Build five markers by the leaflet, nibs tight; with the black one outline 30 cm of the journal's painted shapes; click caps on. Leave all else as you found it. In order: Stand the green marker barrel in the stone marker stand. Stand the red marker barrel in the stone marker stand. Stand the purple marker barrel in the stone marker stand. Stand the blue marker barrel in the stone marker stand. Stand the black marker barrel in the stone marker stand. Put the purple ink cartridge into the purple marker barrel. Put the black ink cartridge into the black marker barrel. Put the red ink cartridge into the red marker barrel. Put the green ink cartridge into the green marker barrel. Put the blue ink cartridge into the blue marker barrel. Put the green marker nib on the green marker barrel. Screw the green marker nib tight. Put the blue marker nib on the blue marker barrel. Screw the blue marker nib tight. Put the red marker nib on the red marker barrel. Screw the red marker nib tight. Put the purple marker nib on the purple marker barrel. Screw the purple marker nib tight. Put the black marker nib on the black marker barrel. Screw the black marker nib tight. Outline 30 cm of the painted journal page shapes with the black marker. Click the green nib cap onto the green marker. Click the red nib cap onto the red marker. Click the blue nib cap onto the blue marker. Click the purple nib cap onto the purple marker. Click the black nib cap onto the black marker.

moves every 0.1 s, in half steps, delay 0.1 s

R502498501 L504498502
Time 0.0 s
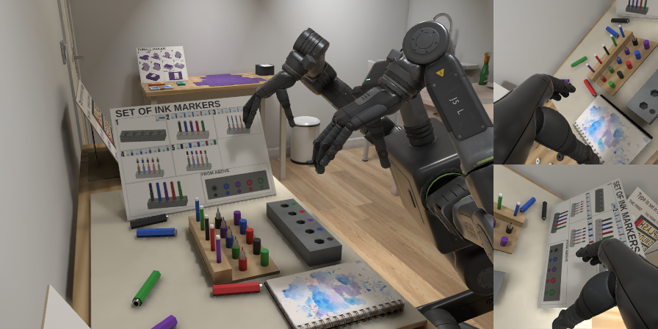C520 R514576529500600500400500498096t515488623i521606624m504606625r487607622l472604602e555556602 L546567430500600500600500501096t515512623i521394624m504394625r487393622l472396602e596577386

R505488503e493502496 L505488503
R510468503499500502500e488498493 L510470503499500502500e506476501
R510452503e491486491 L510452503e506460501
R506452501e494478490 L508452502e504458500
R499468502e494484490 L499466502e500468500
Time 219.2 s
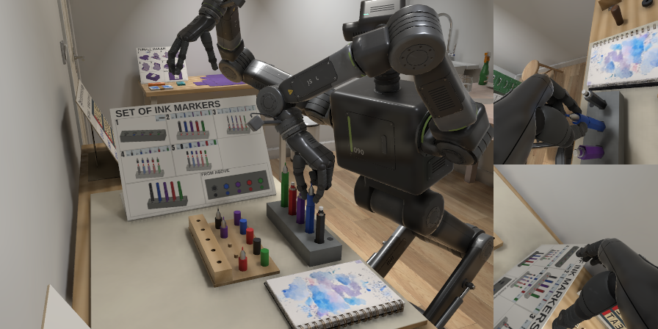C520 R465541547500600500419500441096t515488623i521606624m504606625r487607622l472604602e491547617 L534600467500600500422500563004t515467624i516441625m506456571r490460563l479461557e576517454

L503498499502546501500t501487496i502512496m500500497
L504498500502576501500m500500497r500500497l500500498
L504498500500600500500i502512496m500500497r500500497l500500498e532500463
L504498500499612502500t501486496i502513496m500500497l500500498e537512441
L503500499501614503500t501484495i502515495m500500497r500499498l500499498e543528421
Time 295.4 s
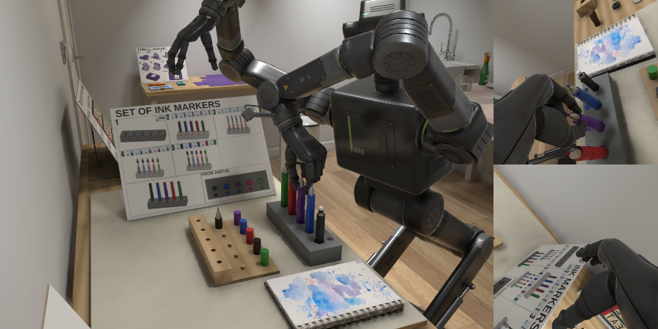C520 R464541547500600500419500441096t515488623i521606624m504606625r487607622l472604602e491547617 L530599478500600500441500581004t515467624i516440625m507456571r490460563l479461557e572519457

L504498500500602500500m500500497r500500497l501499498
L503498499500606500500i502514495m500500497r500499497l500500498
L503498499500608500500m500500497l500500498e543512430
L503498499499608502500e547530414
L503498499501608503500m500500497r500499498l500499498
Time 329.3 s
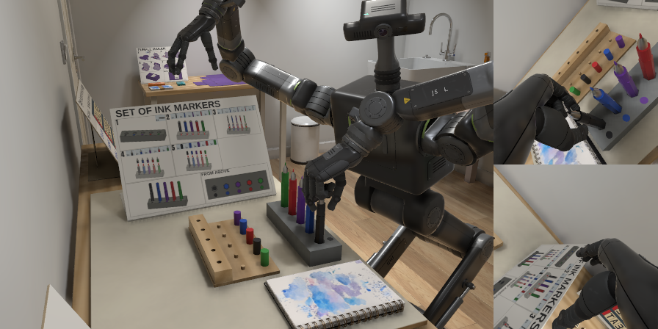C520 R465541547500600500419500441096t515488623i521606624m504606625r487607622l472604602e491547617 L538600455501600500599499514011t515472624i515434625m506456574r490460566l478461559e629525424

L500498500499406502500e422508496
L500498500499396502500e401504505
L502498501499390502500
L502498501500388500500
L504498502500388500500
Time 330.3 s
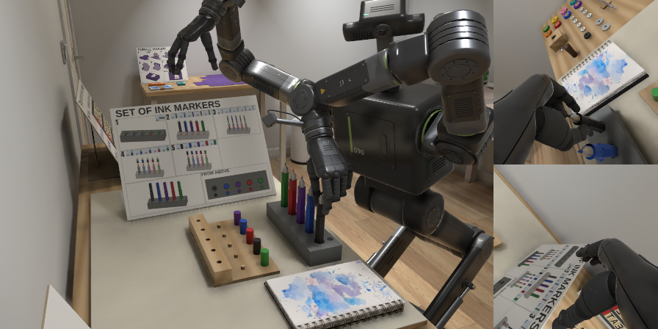C520 R464541547500600500419500441096t515488623i521606624m504606625r487607622l472604602e491547617 L537600455500600500462500592011t515472624i515434625m506456574r490460566l478461559e589520439

L502498501500410500500e466504525
L502498501500434500500t500498500i500503500e479488534
L503498499500464500500t500492500i500504500
Lt500497500i500504500
Lt500497500i500505500
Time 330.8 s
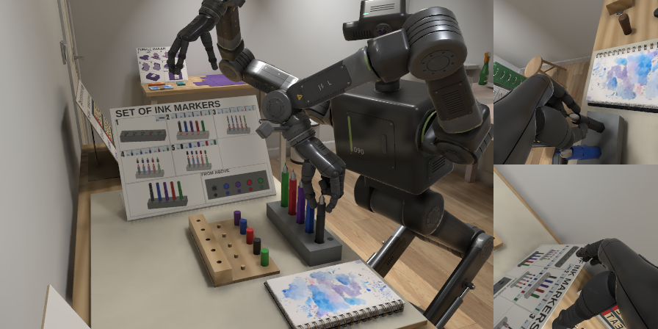C520 R465541547500600500419500441096t515488623i521606624m504606625r487607622l472604602e491547617 L537599455500600499417500555006t515468624i515437625m506456574r490460566l478461559e582518446

L503498499t500501500i500501500
Lt500494498i501506498m500500499r500500499
Lt501489497i502509497m500500497r500500497l501500497
Lt501488496i502510496
L503498499500502500500t501488497i502510497m500500497r500500497
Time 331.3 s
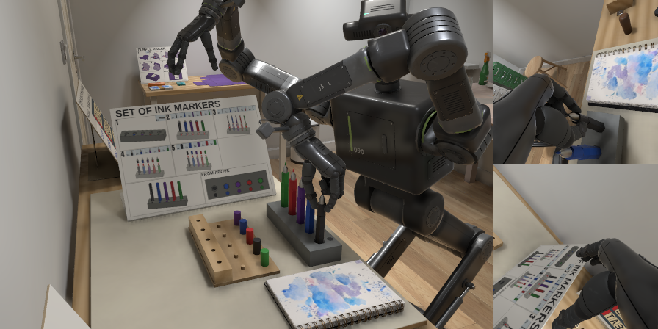C520 R465541547500600500419500441096t515488623i521606624m504606625r487607622l472604602e491547617 L537600455500600500417500556004t515467624i516439625m506456573r490460564l479461558e582518446

L503498499500524500500i501511497m500500497r500500497l501499498e506494506
L503498499500550500500m500500497l501499498
L504498500500580500500i501512496m500500497r500500497l500500498e524502477
L503498499500598500500t501487496i502513496m500500497r500500497l500500498
L503498499502608501500t501486495i502514495m500500497l500500498
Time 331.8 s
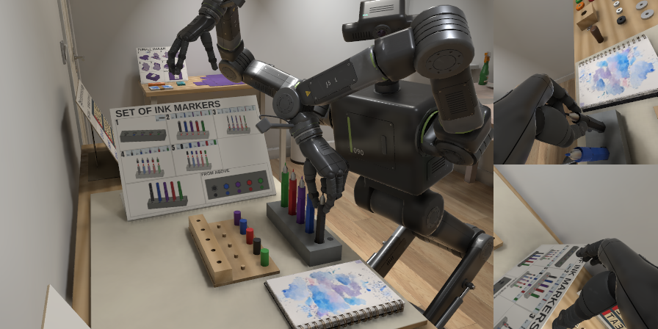C520 R464541547500600500419500441096t515488623i521606624m504606625r487607622l472604602e491547617 L538600455501600500445501584003t516466624i516440625m507456568r490460560l479460554e584518445

L503498499500610500500t501484495i502515495m500500497r500499497l500499498
L503498499500612500500m500500497l500499498
L503498499500610500500m500500497
L503498499502612501500m500499498r500499499l500499499e591532434
L504498500502612501500
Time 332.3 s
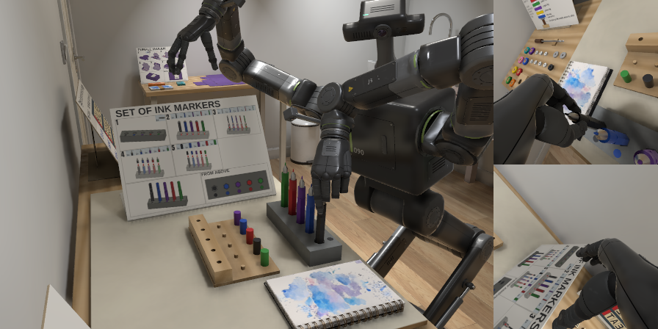C520 R465541547500600500419500441096t515488623i521606624m504606625r487607622l472604602e491547617 L537600455501600500538500592003t516466624i515440625m507456564r490459557l478459551e600521432

L504498500502610501500
L503500499502610501500i503515494m500500499r499499499e600574439
L503500499502602501500
L503498499502596501500
L503498499502590501500
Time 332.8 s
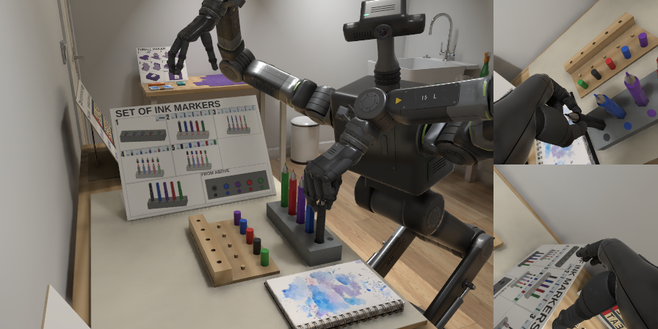C520 R465541547500600500419500441096t515488623i521606624m504606625r487607622l472604602e491547617 L538600455501600499597499524003t516466624i516440625m507455562r490458556l478458551e624535417

L501498498502586501500
L501498498502586501500e508572473
L501498498503590499500e482590470
Re498502499 L501500498503594499500e464586474
L501500498501594498500
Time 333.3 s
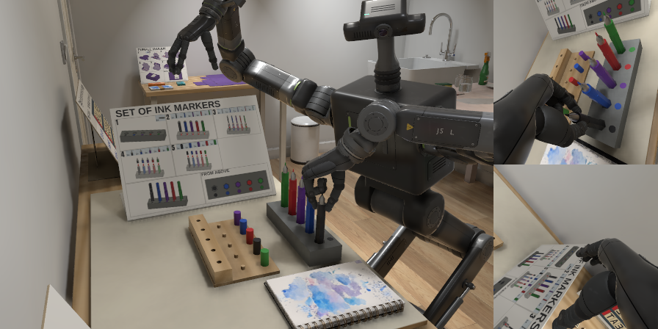C520 R465541547500600500419500441096t515488623i521606624m504606625r487607622l472604602e491547617 L538600455500600499586499449003t516466624i516440625m507455562r489458556l478458551e629553410

L502498501500592500500
L504498502500586500500
L502498501500578500500
L500498500500570500500
L502498501501564498500e443502508
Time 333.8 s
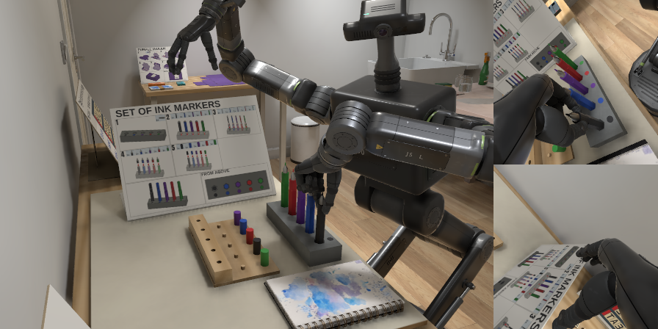C520 R465541547500600500419500441096t515488623i521606624m504606625r487607622l472604602e491547617 L538600455500600499529500404003t517466624i516439625m507455562r489458556l478458551e615562408

L503498499500556500500
L503498499500550500500
L503498499500536500500t499491497i501510497r500499499
Lt498496498i500505498
Lt497496498m500500501r500499500
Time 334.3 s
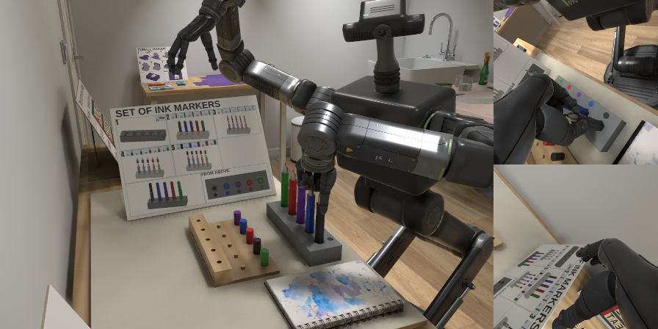C520 R465541547500600500419500441096t515488623i521606624m504606625r487607622l472604602e491548616 L538600455500600500488500401002t518465624i516440625m507455562r490457556l478458551e604564410

hold
Li501506499
L500498500t498496499i501505499
Lt499499500i500502500
Lt500501500i500500499
Lt500501500i500499500
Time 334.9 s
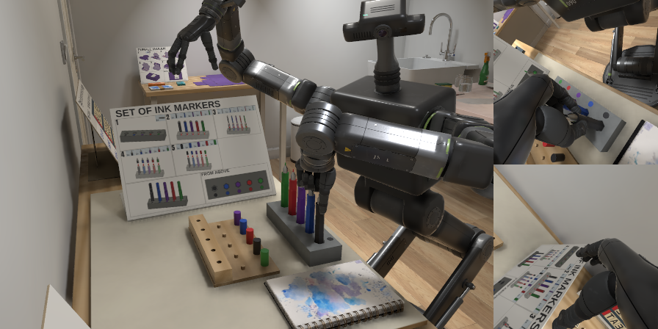C520 R465541547500600500419500441096t515488623i521606624m504606625r487607622l472604602e491548616 L538600455500600500488500401004t517466624i515439625m507455563r490457556l478458551e603564410

Lt500502500i500498500
Lt500503500i500497500
hold
Lt499504500m500500502r500501502l500501501
Li500499500m500502504r501503504l501502505
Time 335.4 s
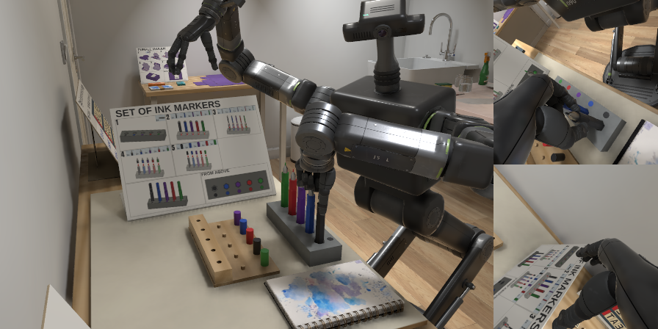C520 R465541547500600500419500441096t515488623i521606624m504606625r487607622l472604602e491548616 L537600455500600500488500401009t517469624i515435625m507455563r490457556l478458551e603564410

Lt498503500i499499500m500503505r500501503l500501503
Lt498496501i500503501m499501509r500502508l501502507
L503498499500502500500t499496501i501509501
L503498499500504500500i501507500
L502498501500508500500t500495500i501506500m500499502
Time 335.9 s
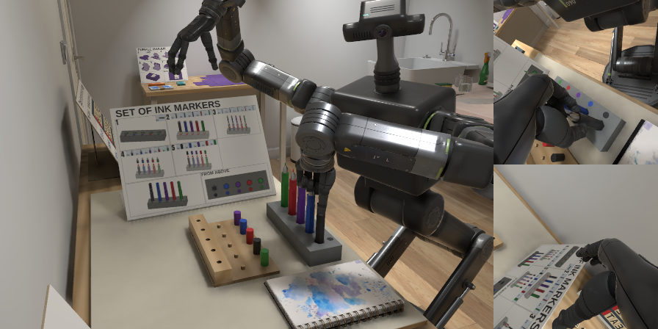C520 R465541547500600500419500441096t515488623i521606624m504606625r487607622l472604602e491548616 L538600455500600500487500401006t515469625i516439626m506457573r490460565l479461559e603564410

L502498501500518500500t500494498i500505498
L504498502500532500500t501487496i502511496m500500498r500499498l500499498
L502498501500544500500t501483494i502517493m500500497r500500497l501500497e463494514
L503498499500550500500t501483494i503517493
L503498499500552500500t501483494i503518493m500500497r500500497l501499497
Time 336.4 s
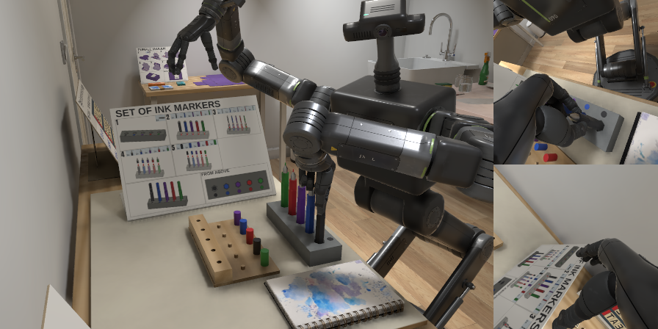C520 R465541547500600500419500441096t515488623i521606624m504606625r487607622l472604602e491548617 L537600455500600500463500407003t516467624i516440625m506456572r490460564l479461557e598564411

L503498499498548499500t499483494m500500497r500500497l501500497
L503498499498536499500m500500497
L503498499m500500497r500500497l500500498
hold
Lt497484494m500500497r500499497l500499498
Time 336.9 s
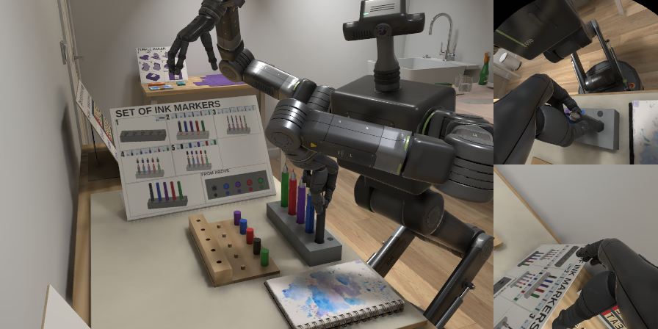C520 R464541547500600500419500441096t515488623i521606624m504606625r487607622l472604602e491547617 L537600455501600500437500422003t518466624i516440625m506456568r490460559l479460554e590564415

hold
Lt497488496i502514496
Lt499496499i501505499m500500501r500500501l500500501
Lt500501500i500499500
Lt500502500
Lt500502500i500499499
Lt500502500i500498500
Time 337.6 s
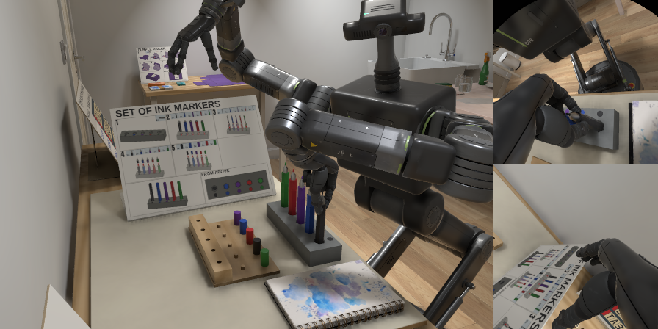C520 R465541547500600500419500441096t515488623i521606624m504606625r487607622l472604602e491547617 L538600455501600500437500422006t518468624i515438626m506456567r490459559l479460553e590564415

Lt500505500i500495500m500500501r500501501l500501501
Lt499505500m500500502r500500502l500500503
Lt498503500m500499503r500500502l500500503
Lt498501500m500499503r500499504l500500503
Lm500500502r500500504
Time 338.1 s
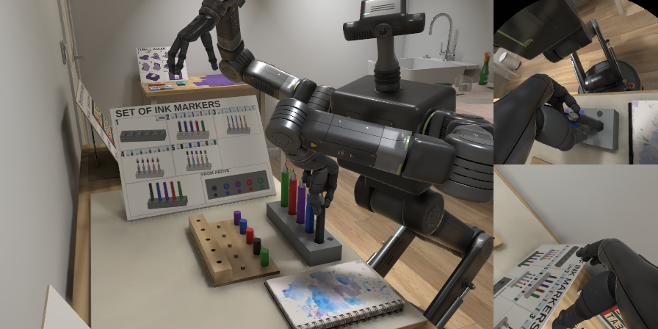C520 R465541547500600500419500441096t515488623i521606624m504606625r487607622l472604602e491547617 L538600455501600500437500422013t517473624i516434626m506456569r490460560l478460555e590564415

L503490499t499502500i500498500m500500502r500499503l500500502
L503478499m500500502r500500502
L504468500503500504500m500500502r500500502l500500502
L508470498508502511500e517488494
L511480492514502517500m500500501
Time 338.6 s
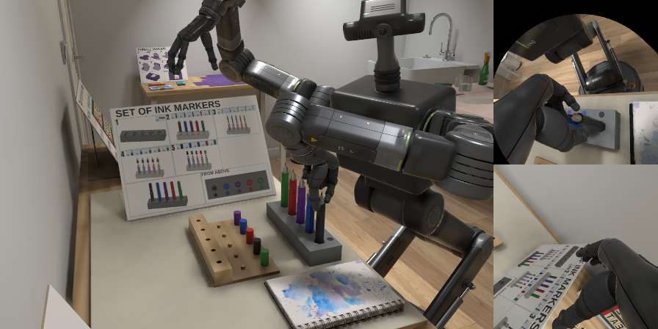C520 R465541547500600500419500441096t515488623i521606624m504606625r487607622l472604602e491547617 L538596455500600500437500422016t515475624i516431626m506455572r490459565l478460558e590562415

L516496488519500524500m500501501l501501501
L516508488525500530500
L517514489527502531500m500501501
L516516488527502531500
L515516490527500531500e561534484
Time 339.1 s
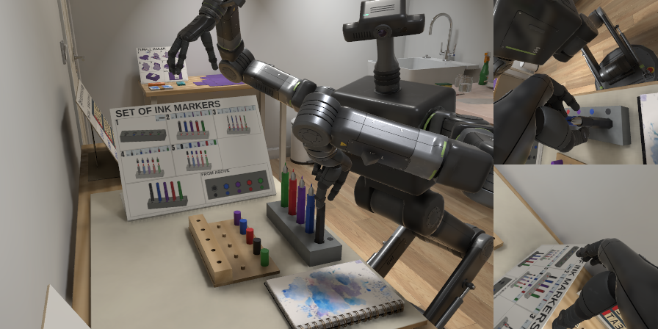C520 R465541547500600500419500441096t515488623i521606624m504606625r487607622l472604602e491548616 L540596454479596517436500423016t515475624i516431626m506457574r490460566l479461560e602567410

L515518490527500531500e564532487
L515516490525502530500
L515518490525502530500
L514520492527502531500
L512520491527500531500
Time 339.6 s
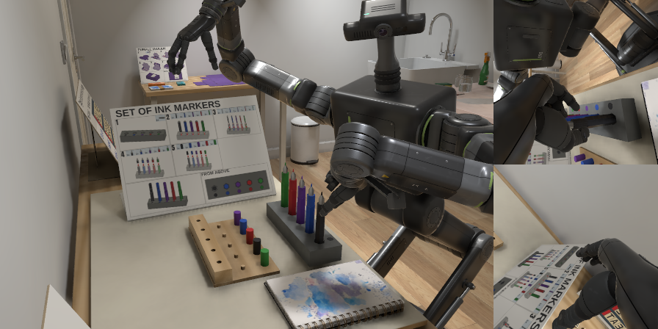C520 R465541547500600500419500441096t515488623i521606624m504606625r487607622l472604602e491547617 L542600452455581537436500423016t515475624i516431626m506457574r490460566l479461560e618576407

L512518491527500531500
L512520491526502532500
L511520492526502532500
L510520494525502530500
L509520496526500528500e531540510
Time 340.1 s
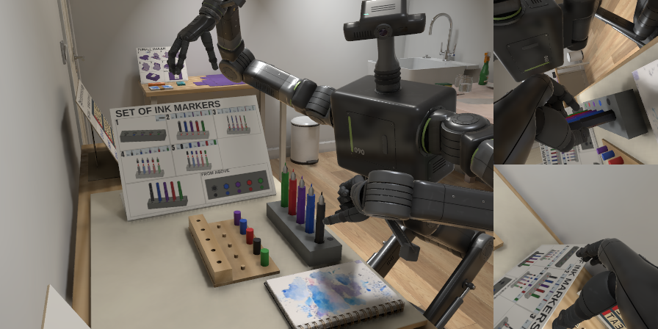C520 R465541547500600500419500441096t515488623i521606624m504606625r487607622l472604602e491547617 L544604450437556554435500424016t515475624i516431626m506457574r490460566l479461560e631585407

L505520498522500526500e522544510
L502516501520500522500e512544511
L494510506514502517500e500538509
L488504514e488526505
L487502516503500504500e485518503
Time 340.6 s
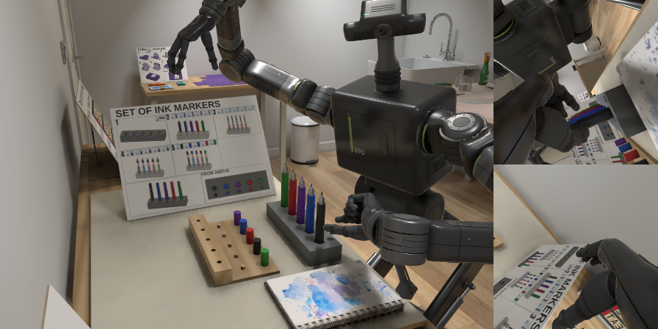C520 R465541546500600500419500441096t515488623i521606624m504606625r487607622l472604602e491547617 L544608450428531562435500424016t515475624i516431626m506457574r490460566l479461560e636595410

L492498510
L498498504500500500500
L502498501
hold
L501498503
L492498510e488512500
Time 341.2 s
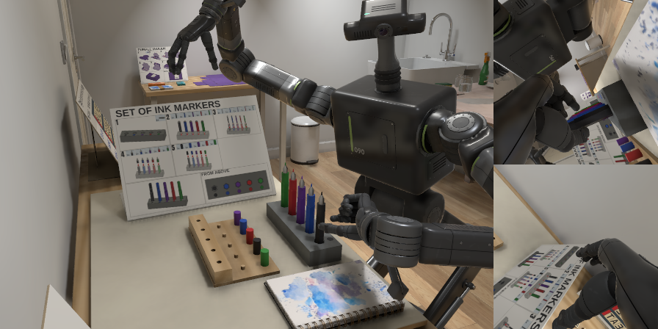C520 R465541547500600500419500441096t515488623i521606624m504606625r487607622l472604602e491547617 L542608452428529563434500425016t515475624i516431626m506457574r490460566l479461560e634597410

L484498516t500497500i500504500e479524505
L480498519t500492500i500509500e477526505
L484496516e479520505
L492498510t500494499i500506498m500500499r500500499l500500499e486516504
L498498504t500501500i500502500m500500501r499500500e493514505
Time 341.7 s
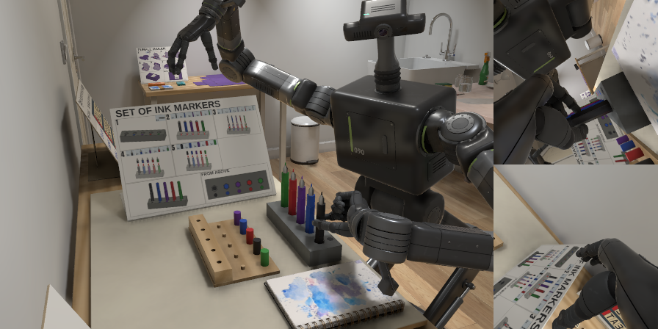C520 R465541547500600500419500441096t515488623i521606624m504606625r487607622l472604602e491548617 L538608455428529563434500425007t515469624i516438626m506457574r490460566l479461560e630601411

Lt500496498i501507498m499500500
Lt501490497i502512497m500500497r500500497l500499498
Lt501485496i502515495l501500497
Ll501499497
Lm500500497r500500497l501499498
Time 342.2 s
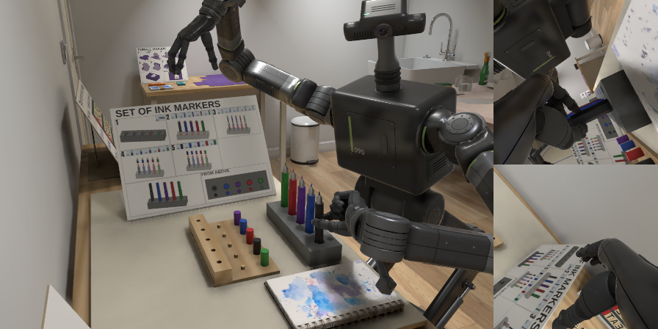C520 R465541547500600500419500441096t515488623i521606624m504606625r487607622l472604602e491547617 L538608455428529563434500425005t515469624i516441625m506457572r490460563l479461558e630603412

Rm500499500 Lm500500497r500500497l500500498
Ri498500500m500485500r500492501l500499501 Lm500500497l500500498
Ri496500500m500453485r500462496l502480507 Lm500500497r500500497l500500498
Ri495500500m501444465r502437471l505448499
Rm502457453r502445450l507437472 Lm500500497r500499497l500499498
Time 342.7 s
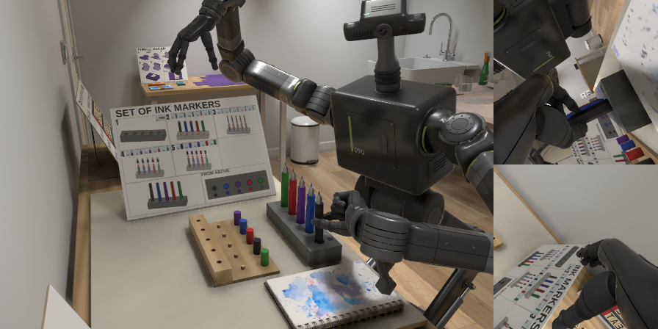C520 R465541547500600500419500441093t515488623i519606624m504587624r487594623l472600605e491547617 L538608455428529563434500425005t515468624i516440625m507456568r490460560l479460554e630603412

Ri498500500m502481463r502472451l505457452
Rr501495472 Lm500500497l500499498
Rl500500481 Lm500499498r499499499
Rr500501497
Rt500505501i499495501r500500498l501500498 L502490501
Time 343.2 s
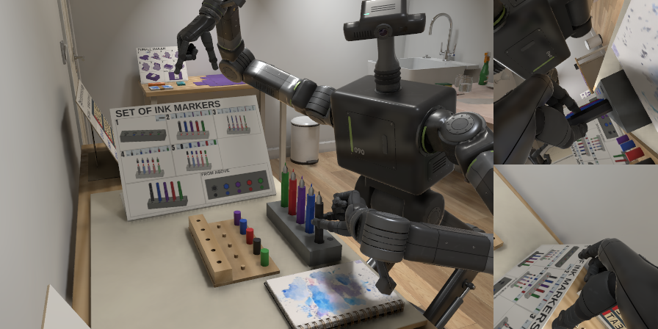C520 R465541547500600500419500441072t515488623i516605624m506543575r490540568l478539562e491547617 L538608455428529563434500425005t515468624i516440625m507456564r490459557l478459552e630603412

Rt500511501i499489501 L502476501m500499499r500498499l500499499e492508502
Rt500512501i500489501 L502462501499498497500e486512504
Rt500513500i500488500 L500454500500496491500e483510502
Rt500512500i500487500 L499456497503494481500e483500498
Rt500513500i500487500 L499468493506490473500
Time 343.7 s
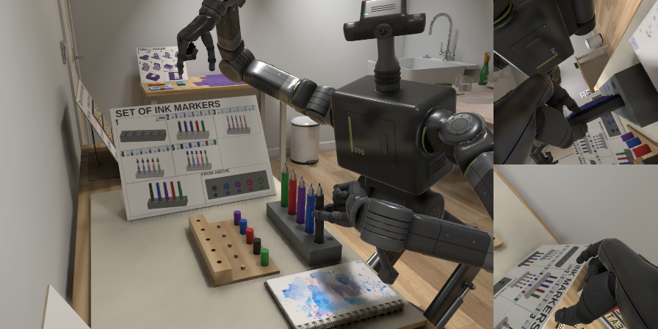C520 R465541547500600500419500441052t515501624i515593625m506543575r490540566l479539560e491547617 L538602455428531562435501424005t515468624i516440625m507454563r490457556l478458550e628605412

Rt500514500i500487500 L499478490507486467500
Rt500512500i500488500 L498484487506484464500
Rt500510500i500490500 L498488487506484464500
Rt500507500i500495500 L497492485506482464500
Rt500502500i500497500 L497492485506480464500
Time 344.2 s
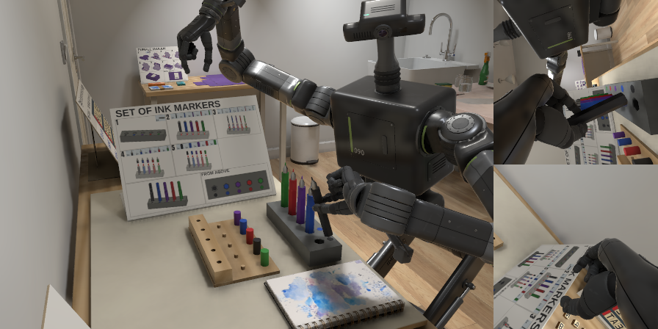C520 R465541547500600500419500441024t515519624i515573625m506543575r490540566l479539560e491548616 L537597452432548556448522418005t515468624i516440625m507454563r490457556l478458550e626601411

Rt500502500 L497492485505478466500
Rt501505499i501492499m500500499r500500499l500500499 L497494485505478466500
Rt500501500i500499500m500501500r501500500 L496494482506476469500
Rt500506499i500494499m500500499r500500499 L495494484506476469500e512478495
Rt499499500i499503500m500500501r500500501 L497496485506474469500
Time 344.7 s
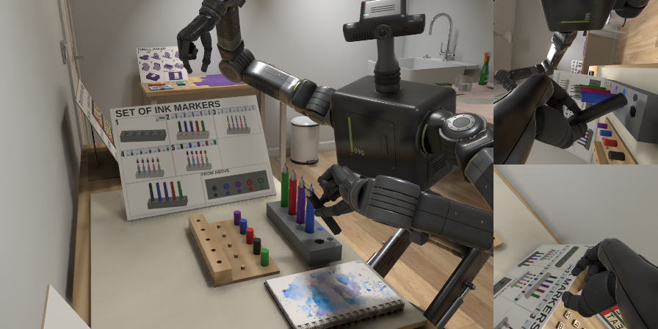C520 R465541547500600500419500441015t516525624i516567625m506543574r490540566l479539559e491548616 L536597448440565547473539412005t515468624i516440625m507454563r490457556l478458550e627597409

L497496485506474472500
Ri500504501 L496496482506472472500
L496496482506472472500
L496496482507470474500
L495498484506470476500
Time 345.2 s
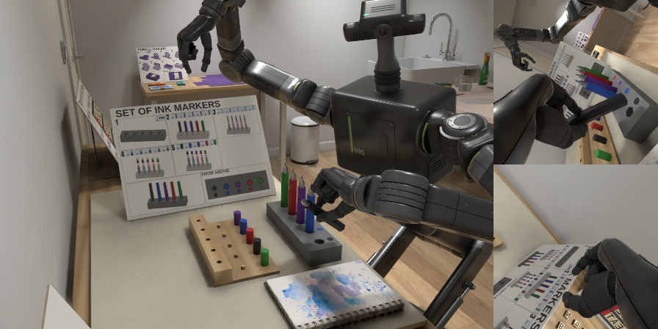C520 R465541547500600500419500441017t515524624i515570626m506543575r490540567l479539559e491548617 L535597443449577538506547412005t515468624i516440625m507454563r490457556l478458550e630592409

L495498484506468476500
L496498482508468477500
L496498482509468480500
L497500480511466481500e522480501
L496500482511466481500
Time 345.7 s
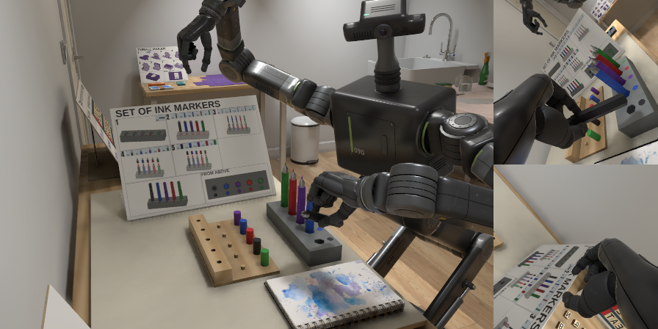C520 R465541547500600500419500441018t515524624i515570626m506543575r490540567l479539559e491548617 L534597438457585530539548421005t515468624i516440625m507454563r490457556l478458550e634589408

R504492497 L497498480511464483500
R506484489500498500500 L496500482510464485500
R513478473 L497500480512464486500
R522478452500494500500 L497502480513464489500
R531488430500492500500 L498502478515464490500
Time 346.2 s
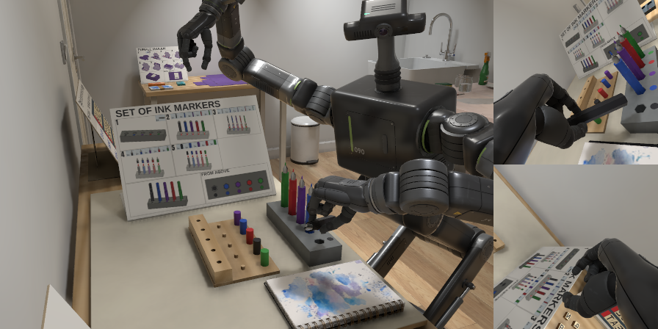C520 R466539544500600500420500441018t515524624i515570626m506543575r490540567l479539559e490545614 L533598433461588527567547443005t515468624i516440625m507454563r490457556l478458550e640585409

R537498411500492500500e492470448 L498502478516464493500
R540510401500492500500 L498500478517464494500
R542514398499490502500 L497502480519464494500
R542518398499490502500 L497502480520466497500
R543522401500490500500 L499504481520466497500
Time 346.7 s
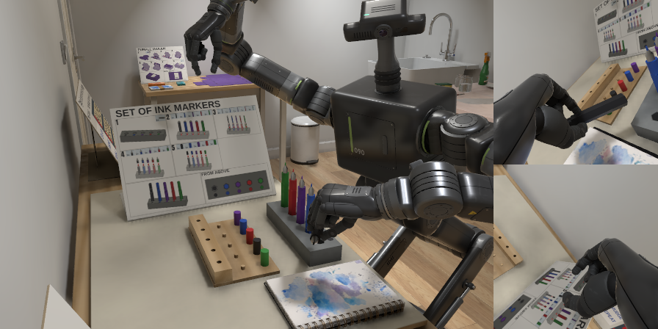C520 R474539522500600500424500435018t515524624i515570626m506543575r490540567l479539559e488539600 L532599427459587527584548474005t515468624i516440625m507454563r490457556l478458550e647583410

R534518421498492499500 L499502486517472498500
R520508459
hold
hold
R499498506
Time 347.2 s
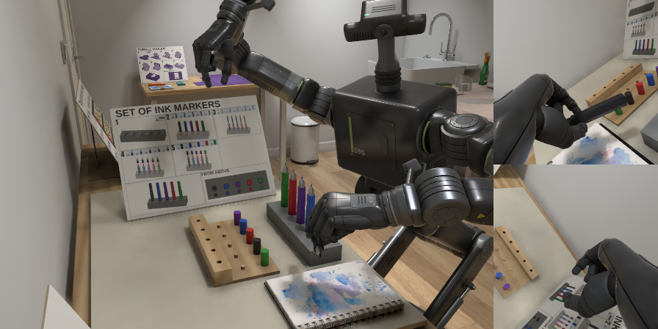C520 R481543506500600500428500431018t515524624i515570626m506543575r490540567l479539559e486536589 L531600424455584529588548496005t515468624i516440625m507454563r490457556l478458550e650582411

hold
hold
hold
R498498504
hold
hold
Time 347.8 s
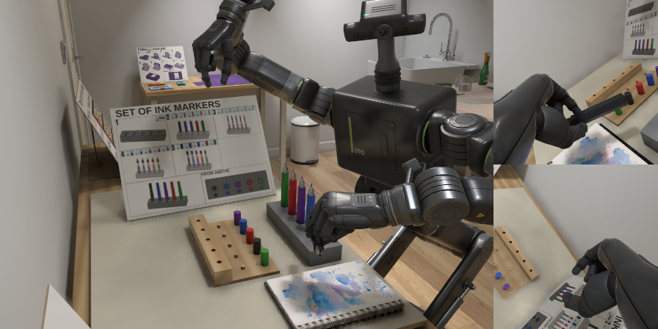C520 R481543506500600500428500431018t515524624i515570626m506543575r490540567l479539559e486537589 L531600424455585529588548495005t515468624i516440625m507454563r490457556l478458550e650582411

hold
R517510464500496500500 L500500496509488500500
R533522423500492500500 L498502487518474501500
R543530396502490501500e503486420 L500504479524468502500
R543530396500490500500 L500504479526468503500
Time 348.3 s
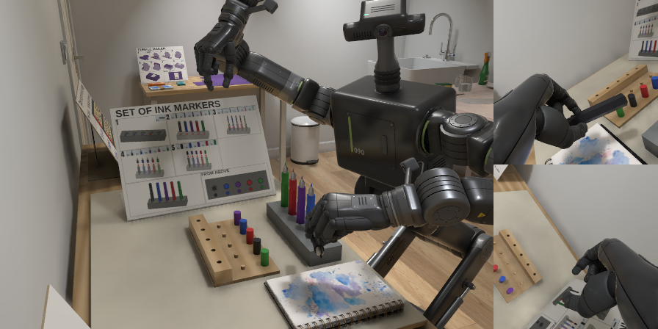C520 R484545499500600500430500429018t515524624i515570626m506543575r490540567l479539559e486536583 L530600423453583530587548505005t515468624i516440625m507454563r490457556l478458550e651582412

R542528402500490500500 L501504482528470504500
R539530405500490500500 L499504486528470504500
R540532403499490502500 L498506483528472504500
R540534401497490501500 L498506483529474505500
R542536402497490501500 L498506483531474506500
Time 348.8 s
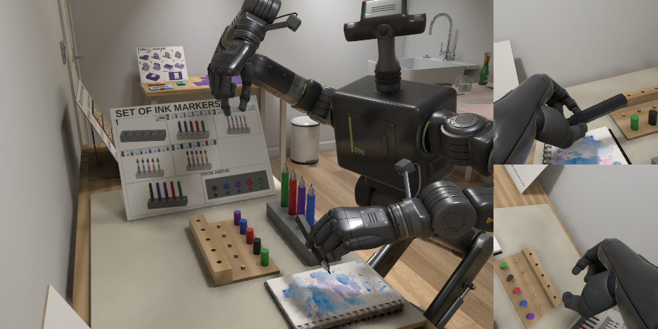C520 R494553473500600501436501423018t515524624i515570626m506543575r490540567l479539559e489535562 L530601418442573535580545539005t515468624i516440625m507454563r490457556l478458550e655581413

R540536403498490499500 L499506486531474506500
R541536404498490499500 L499506486533474507500
R540538403497490501500 L499508486533476507500
R540540406499490502500 L499508486533478507500
R539542405499490502500e549518420 L499508486535480508500
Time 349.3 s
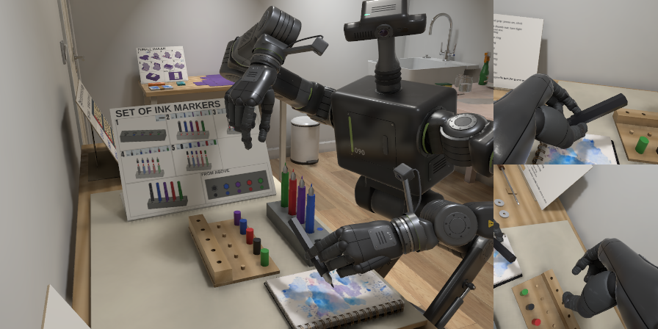C520 R504563447500600501443501418018t515524624i515570626m506543575r490540567l479539559e496538540 L529603413430560539567534566005t515468624i516440625m507454563r490457556l478458550e657582414

R538544407497490501500e556510423 L501508487536480509500
R537546408497490501500e561514426 L500510488536482509500
R536548415497490501500r500500499 L499512490535482508500e499516502
R534554421498490499500 L498514492535484508500
R525552438498492499500 L498510495530488507500
